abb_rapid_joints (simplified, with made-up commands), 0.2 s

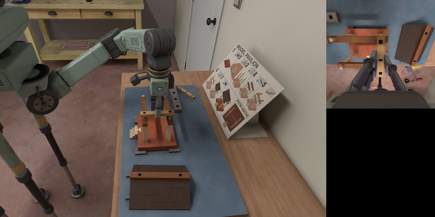R joints -34 111 68 94 65 109 111, 669 -144 206, -1 0 -100, 1 -100 0, 17. Torso joints 602. Base. Camera 614 -676 670, 11 76 -65, 99 -11 3
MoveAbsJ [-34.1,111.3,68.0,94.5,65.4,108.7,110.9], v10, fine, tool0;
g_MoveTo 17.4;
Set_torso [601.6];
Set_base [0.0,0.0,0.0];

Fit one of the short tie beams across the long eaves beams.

MoveAbsJ [-34.1,111.1,68.1,94.6,65.4,108.5,110.9], v10, fine, tool0;
g_MoveTo 0.2;
Set_base [0.1,0.0,0.0];
